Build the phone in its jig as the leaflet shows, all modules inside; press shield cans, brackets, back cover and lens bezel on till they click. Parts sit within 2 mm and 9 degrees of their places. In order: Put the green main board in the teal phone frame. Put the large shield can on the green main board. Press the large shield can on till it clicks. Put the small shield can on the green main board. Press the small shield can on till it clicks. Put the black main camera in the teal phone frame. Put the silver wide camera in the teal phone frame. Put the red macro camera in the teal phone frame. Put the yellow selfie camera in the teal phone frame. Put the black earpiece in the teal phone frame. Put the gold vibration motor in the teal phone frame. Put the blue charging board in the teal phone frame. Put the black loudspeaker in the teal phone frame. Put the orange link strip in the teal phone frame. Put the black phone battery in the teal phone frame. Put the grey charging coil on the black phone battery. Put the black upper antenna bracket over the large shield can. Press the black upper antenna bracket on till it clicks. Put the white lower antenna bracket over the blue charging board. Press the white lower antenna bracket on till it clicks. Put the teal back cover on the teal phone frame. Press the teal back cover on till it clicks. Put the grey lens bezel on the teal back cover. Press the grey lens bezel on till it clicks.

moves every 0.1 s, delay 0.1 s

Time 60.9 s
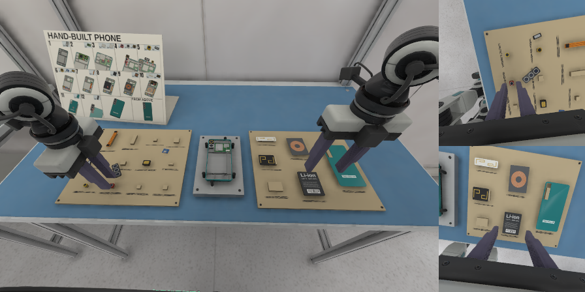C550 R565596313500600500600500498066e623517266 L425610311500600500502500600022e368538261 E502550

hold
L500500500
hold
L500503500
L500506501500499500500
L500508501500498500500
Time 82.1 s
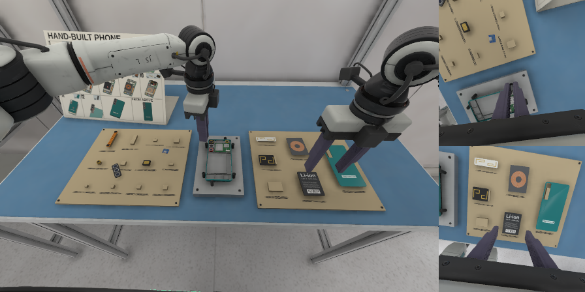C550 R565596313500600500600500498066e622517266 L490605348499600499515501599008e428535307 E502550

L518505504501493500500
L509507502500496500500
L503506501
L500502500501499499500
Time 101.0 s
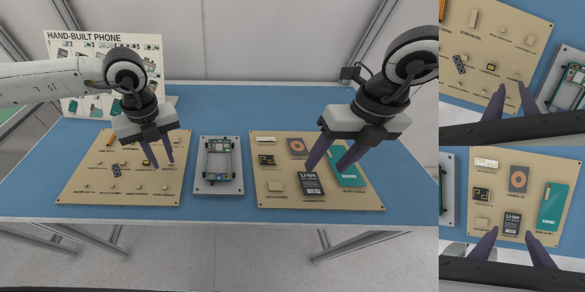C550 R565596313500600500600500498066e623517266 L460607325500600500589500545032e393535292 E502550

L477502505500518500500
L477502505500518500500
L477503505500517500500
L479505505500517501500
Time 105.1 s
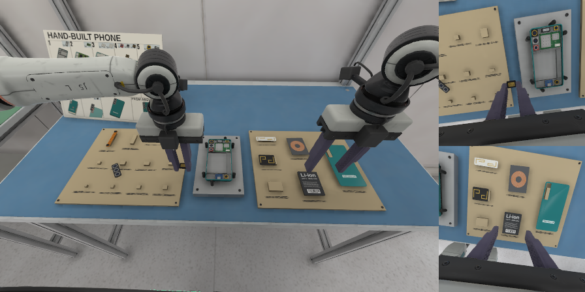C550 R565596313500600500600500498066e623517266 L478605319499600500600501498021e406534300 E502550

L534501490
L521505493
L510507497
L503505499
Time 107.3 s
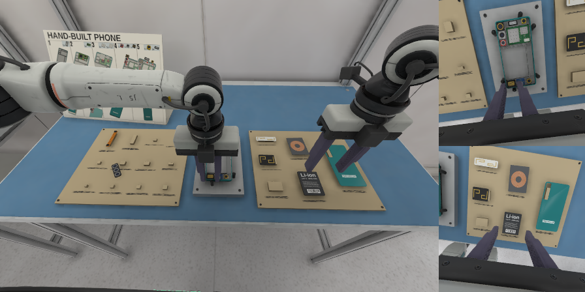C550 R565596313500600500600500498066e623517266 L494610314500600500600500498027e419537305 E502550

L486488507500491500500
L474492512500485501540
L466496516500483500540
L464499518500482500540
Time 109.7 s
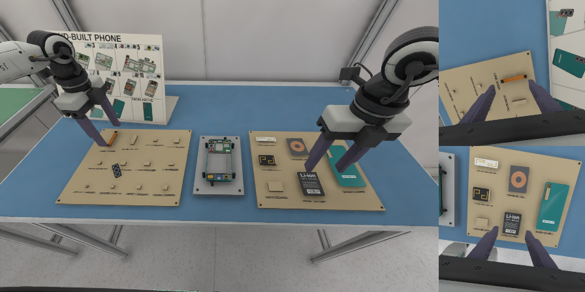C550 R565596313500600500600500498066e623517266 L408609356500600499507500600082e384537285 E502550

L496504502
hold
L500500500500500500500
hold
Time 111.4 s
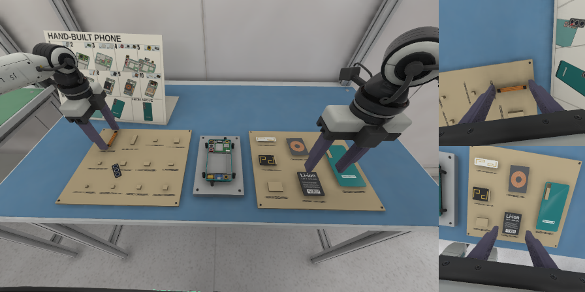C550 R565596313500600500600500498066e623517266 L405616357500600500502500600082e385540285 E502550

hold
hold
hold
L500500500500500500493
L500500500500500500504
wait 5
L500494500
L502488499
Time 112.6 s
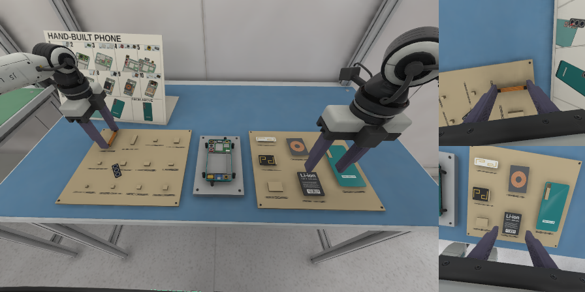C550 R565596313500600500600500498066e623517266 L405615357500600500502500600072e385540285 E502550

L514485496
L527486492
L539490489
L546494487
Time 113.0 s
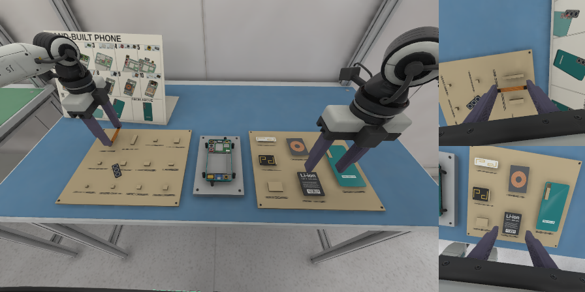C550 R565596313500600500600500498066e623517266 L413609355500600500502500600072e385538285 E502550

L549497486
L549498486e511494509
L550498486e514496512
L549497486e516499513
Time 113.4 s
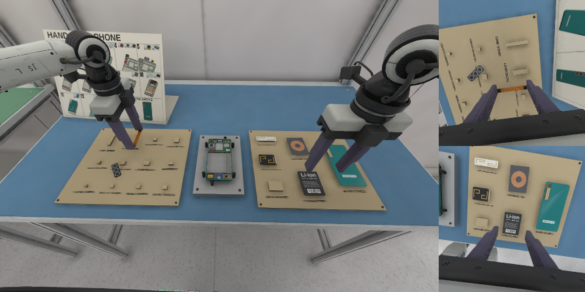C550 R565596313500600500600500498066e623517266 L435607349499600500502500600072e388535288 E502550

L549498486e519497514
L549499485500501499500
L549498486
L549497486
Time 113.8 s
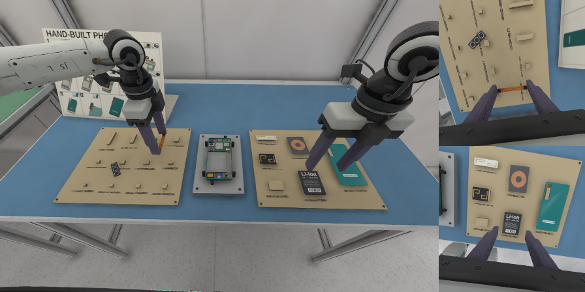C550 R565595313500600500600500498066e623517266 L456605342500600500503500600072e397533294 E502550

L549498486
L549498486
L549498486
L549498486
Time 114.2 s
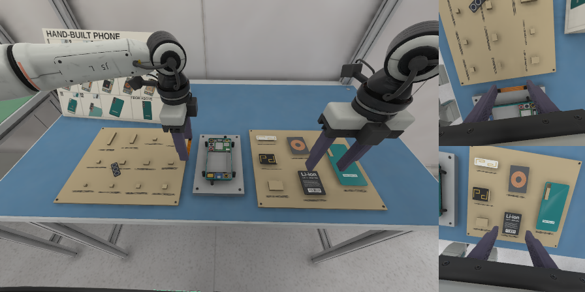C550 R565595313500600500600500498066e623517266 L478604336500600500503500600072e409533301 E502550

L548498486
L546499487
L539500489
L530502492
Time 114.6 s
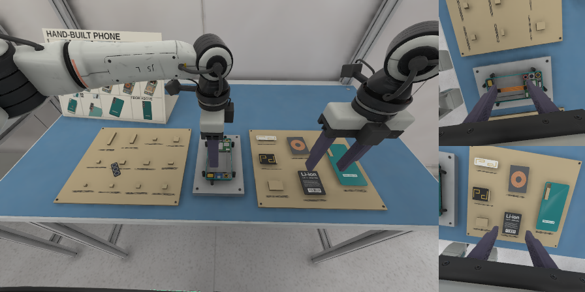C550 R565595313500600500600500498066e623517266 L499604330500600500503500600072e426533306 E502550

L518505495
L508507498
L503505499
hold
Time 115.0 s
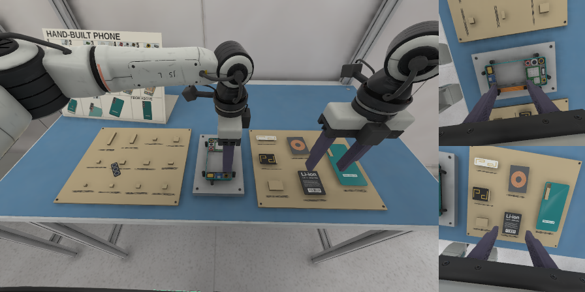C550 R565595313500600500600500498066e623517266 L506606328500600500503500600072e433534307 E502550

L500500500
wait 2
L499502500
L499505500
L500506500500501500500
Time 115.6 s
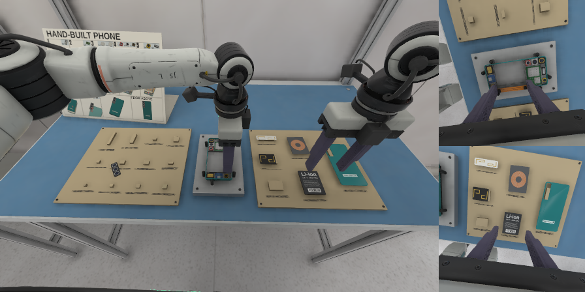C550 R565595313500600500600500498066e623517266 L506606328500600500503500600072e433534307 E502550

L500505500
L500503500
L500502500500500500510
L500501500500500500505
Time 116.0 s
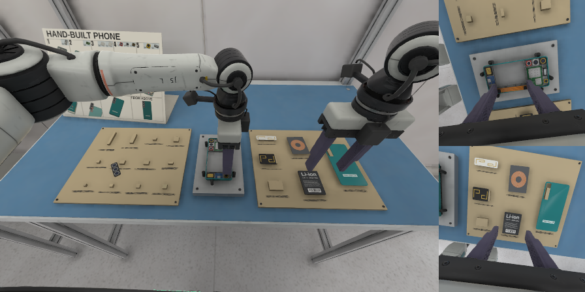C550 R565595313500600500600500498066e623517266 L505608328500600500504500600072e433535307 E502550

hold
hold
hold
hold
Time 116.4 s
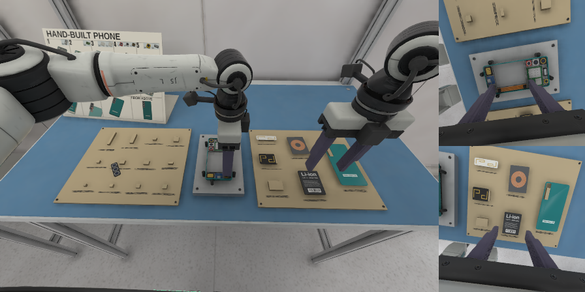C550 R565595313500600500600500498066e623517266 L506609328500600500504500600082e433535307 E502550

hold
hold
R500504500 L500494500500499500500
R500510500 L497488500
R500517500 L485486500500496500500
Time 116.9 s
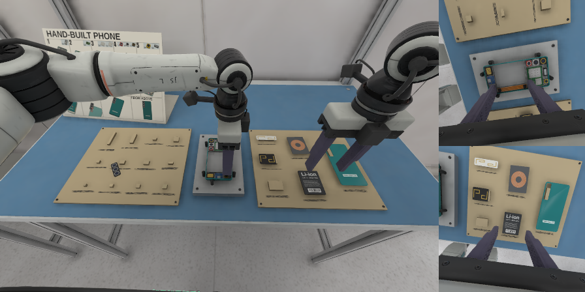C550 R565595313500600500600500498066e623517266 L506608328500600500503500600077e433535307 E502550

R500523500 L471487499500493500486
R499524500 L459490498499491500500
R499521500 L452492498499490500500
R500516500 L449494499500490501500
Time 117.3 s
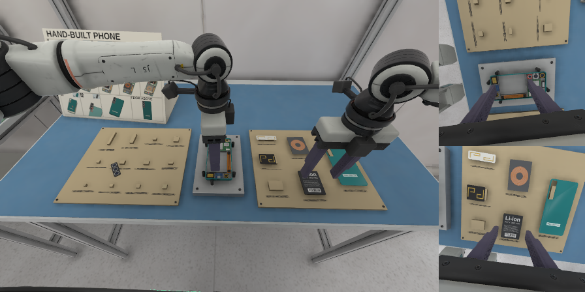C550 R565604313500600500600500498066e622520268 L494602327501600500494500600077e422532305 E502550

R500510500 L448495499500490501500
R500505500 L449495498499490501500
R500501500 L449495498499489501500
L449495498499489500500
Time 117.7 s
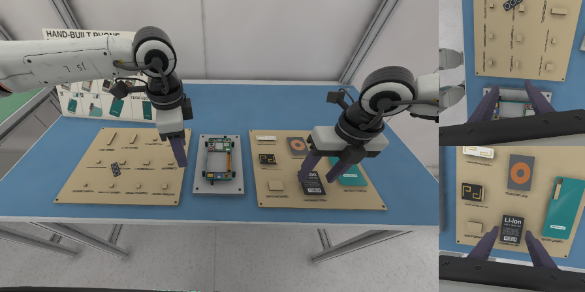C550 R565609313500600500600500498066e622522269 L471600327500600500478500598063e402531298 E502550

L449495498500490500500
L449495498500490501500e467496471
L449495499499490501500
L450495499499490501500
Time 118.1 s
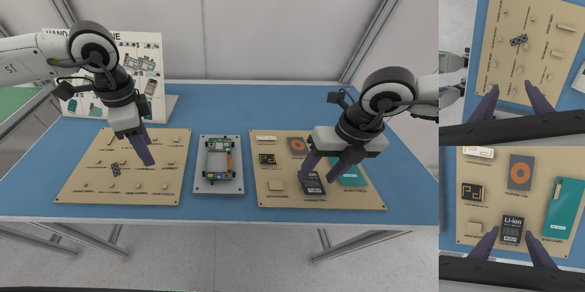C550 R565609313500600500600500498066e623522268 L452598326501600501465500594063e385531285 E502550

L453496499500490501500
L460496499500491500500
L467497499500493500500
L477498499500496501500
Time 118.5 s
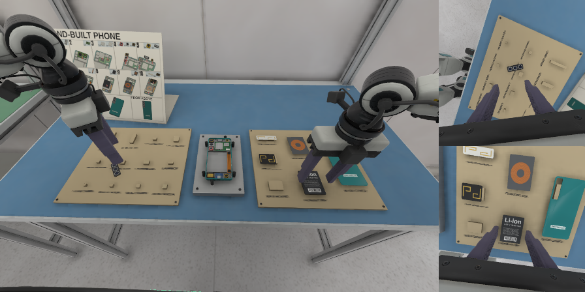C550 R565609313500600500600500498066e623522268 L431596326500600500451500587063e375532273 E502550

L486499499500498501500
L494499500
L498500500
hold
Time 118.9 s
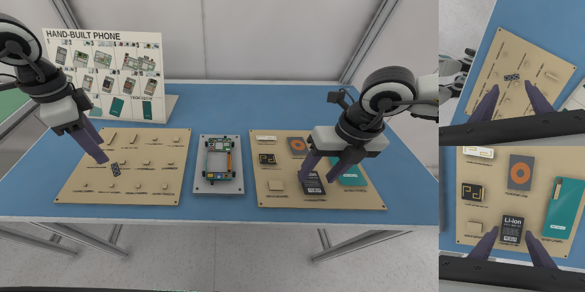C550 R565609313500600500600500498066e622522268 L421595325500600500446500584063e372533268 E502550

hold
R500503500
R500506501
R500508501
R500508500
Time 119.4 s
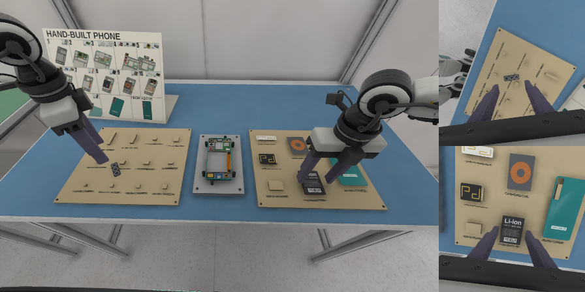C550 R565611313500600500600500498066e622523269 L421595325500600500446500584063e372533268 E502550

R500507500e498498502
R500505500e499498501
hold
R500501499
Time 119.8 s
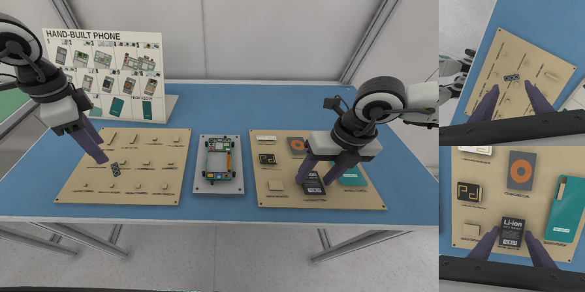C550 R565614313500600500600500498066e622523270 L421595325500600500446500584063e372533269 E502550

R500501500
R500501500500500500485
hold
hold
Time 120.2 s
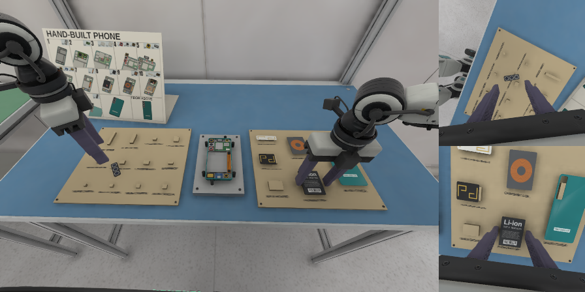C550 R565614313500600500600500498066e622523270 L421595325500600500446500584063e372533269 E502550

hold
hold
hold
R500499500500500500495
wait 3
R500495500
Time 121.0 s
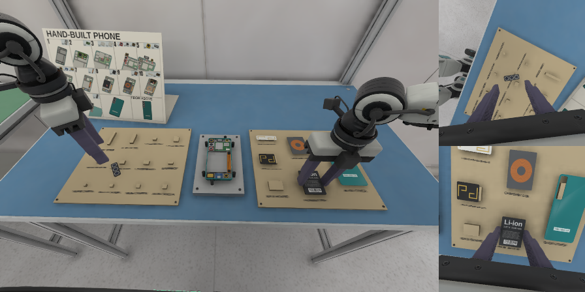C550 R565614313500600500600500498055e622523270 L421595325500600500446500584063e372533269 E502550

R498489501
R487485503
R474486506
R462489508
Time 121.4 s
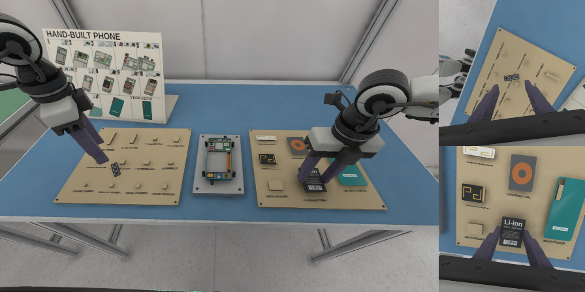C550 R562610313500600500600500498055e621522271 L421595325500600500446500584063e372533269 E502550

R455493510e467489531
R452495511
R451496511
R451497511
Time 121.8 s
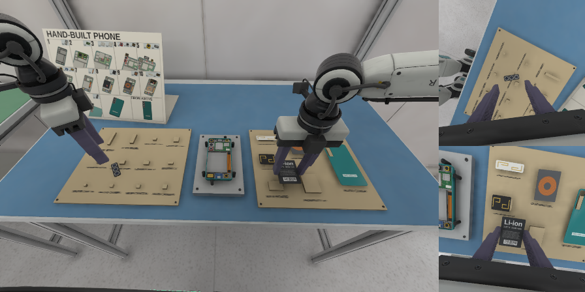C550 R544606318501600499600499498055e607517283 L421595325500600500446500584063e372533269 E502550

R451497511
R451497511e458498520
R452496511e457498517
R454497510e458501514
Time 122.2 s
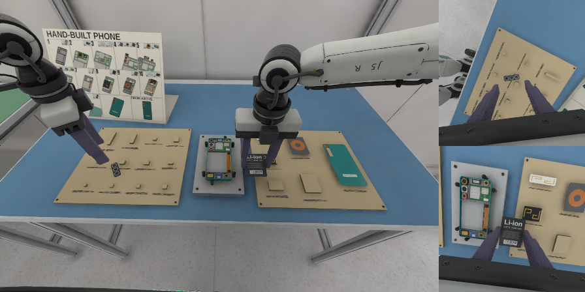C550 R522605323500600499600500498055e588517294 L421595325500600500446500584063e372533269 E502550

R456498510
R462499509
R471501507
R482505504
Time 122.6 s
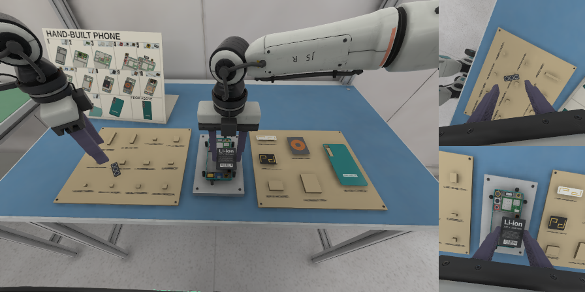C550 R503604327501600499600499498055e571518300 L421595325500600500446500584063e372533269 E502550

R492507502
hold
R500501500
hold
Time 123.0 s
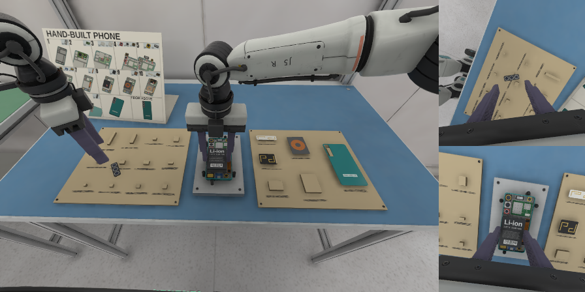C550 R498606328500600500600500498055e566520301 L421595325500600500446500584063e372533269 E502550

hold
R500502500
R500505500
R500506500
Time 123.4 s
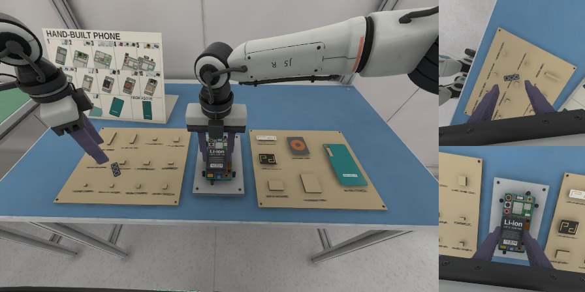C550 R498607328500600500600500498055e566520301 L421595325500600500446500584063e372533269 E502550

R500505500
R500503500
R501502500500500500510
R501501500500500500506
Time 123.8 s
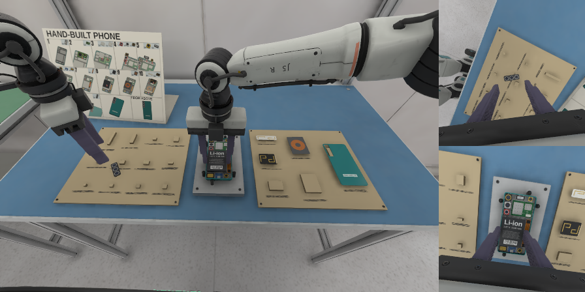C550 R498609328500600500600500498055e566521301 L421595325500600500446500584063e372533268 E502550

hold
hold
hold
hold
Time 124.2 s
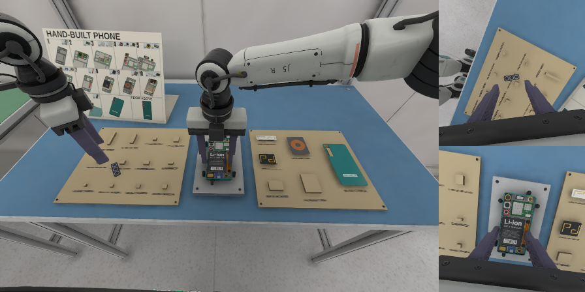C550 R499609328500600500600500498064e566521301 L421595325500600500446500584063e372533269 E502550

hold
hold
R500494500
R502489501
R514488504
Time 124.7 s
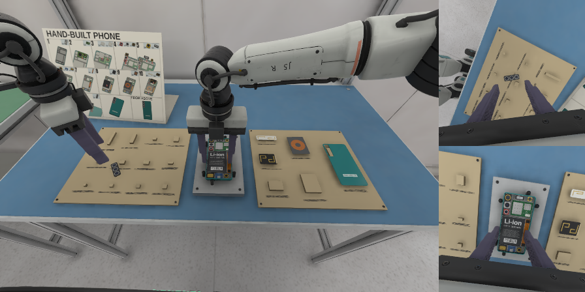C550 R499608328500600500600500498061e566521301 L421595325500600500446500584063e372533268 E502550

R527492508500499500505
R539496512
R546500514e534498492
R548502514500499500500e533499491
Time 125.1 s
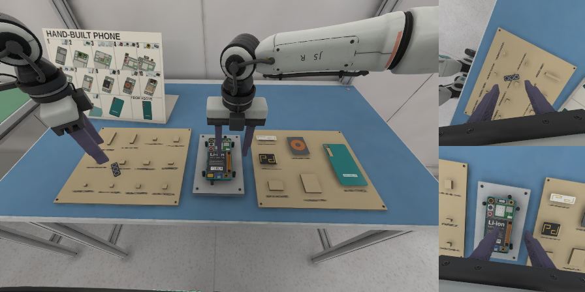C550 R512604332500600500600500499061e575519299 L421595325500600500446500584063e372533268 E502550

R548503514e532501490
R549504514500499499500
R549504515
R548504514
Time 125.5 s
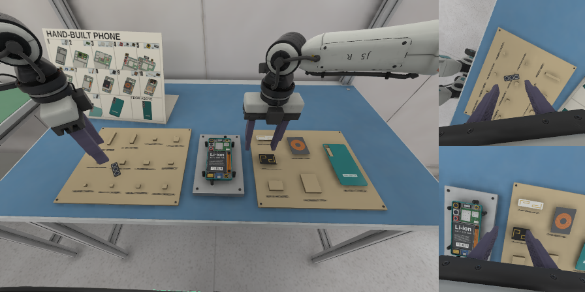C550 R533605338500600500600500501066e590520294 L421595325500600500446500584063e372533268 E502550

R548503514500499500500
R547503514
R544504513
R537505511500499499500
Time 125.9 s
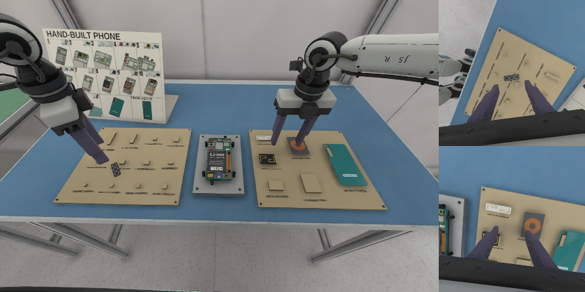C550 R554607344499600500600501502066e601523289 L421595325500600500446500584063e372533269 E502550

R529505509e508501494
R518505506
R509506503
hold
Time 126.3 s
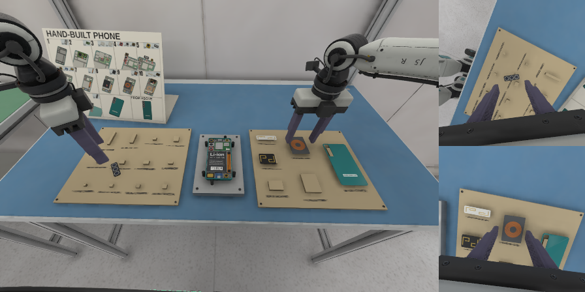C550 R565609348500600500600500503066e606524287 L421595325500600500446500584063e372533269 E502550

R500502500
hold
R500500500
hold
R500503500
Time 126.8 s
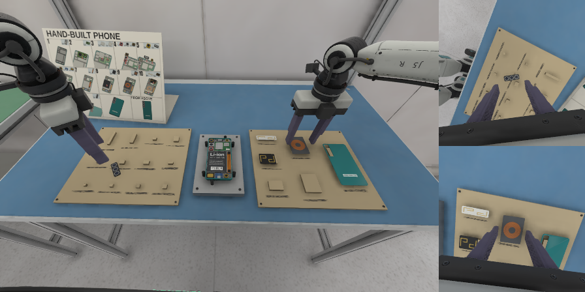C550 R565610348500600500600500502066e606525287 L421595325500600500446500584063e372533269 E502550

R500506500
R500508500
R500508501
R500507501
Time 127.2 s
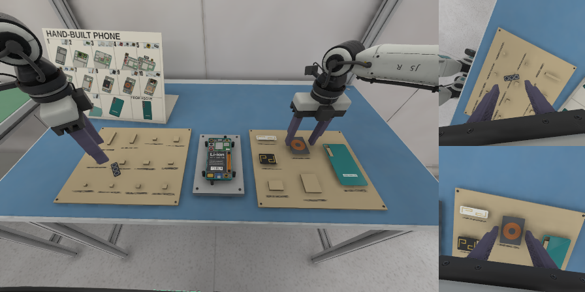C550 R565612348500600500600500502066e606526287 L421595325500600500446500584063e372533269 E502550

R500505500
hold
R500501500
R500500500500500500485
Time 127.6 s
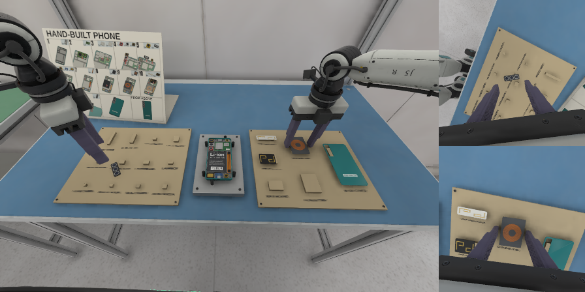C550 R565614348500600500600500503066e605527287 L421595325500600500446500584063e372533269 E502550

R500500500
hold
hold
hold
hold
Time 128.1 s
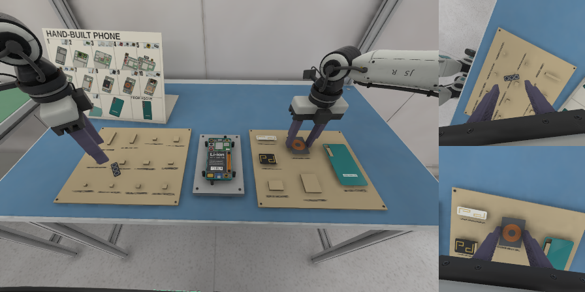C550 R565615348500600500600500503055e605527287 L421595325500600500446500584063e372533269 E502550

hold
R500500500500500500495
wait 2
R500494500
R498488499
R487484496
R474484493500501500500
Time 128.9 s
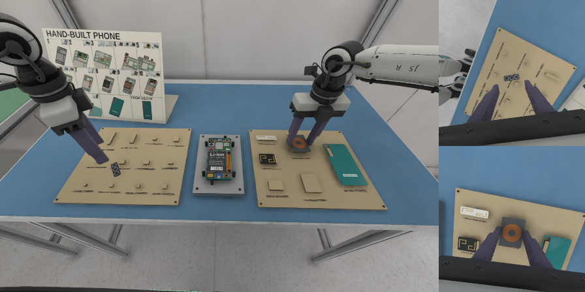C550 R565612348500600500600500502055e605526287 L421595325500600500446500584063e372533268 E502550

R462488489
R455492486
R452495485e478490511
R451496486500501501500
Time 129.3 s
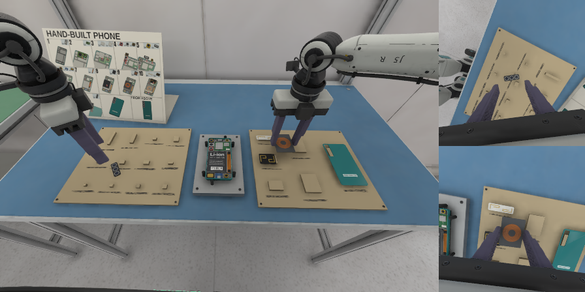C550 R547606342501600500600499501055e600523290 L421595325500600500446500584063e372533269 E502550

R451497486
R451497485
R451497485499501500500
R451497486
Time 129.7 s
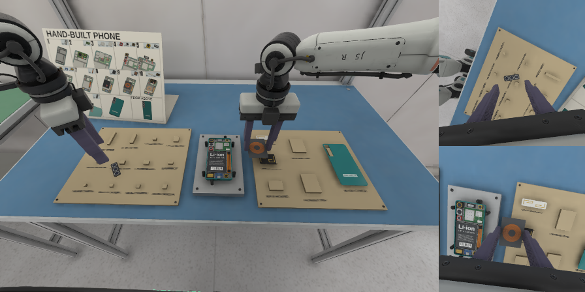C550 R526605336500600500600500500055e588520295 L421595325500600500446500584063e372533269 E502550

R452497486
R455498486e468496506
R462499489500501501500e472496504
R470501492
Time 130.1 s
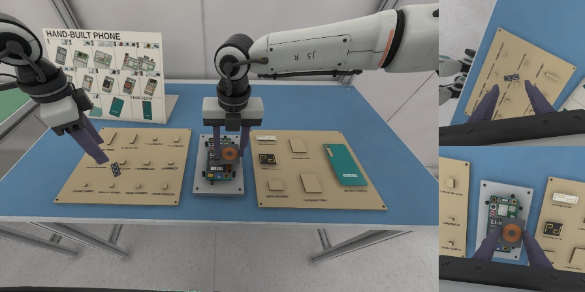C550 R505604330501600500600499499055e573519299 L421595325500600500446500584063e372533269 E502550

R482505495
R492507497
R498505499
R499502500
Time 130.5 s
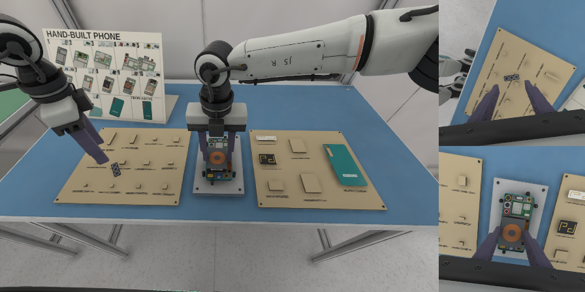C550 R499606328500600499600500499055e566520301 L421595325500600500446500584063e372533269 E502550

hold
hold
R500502499
R500504499501500500500
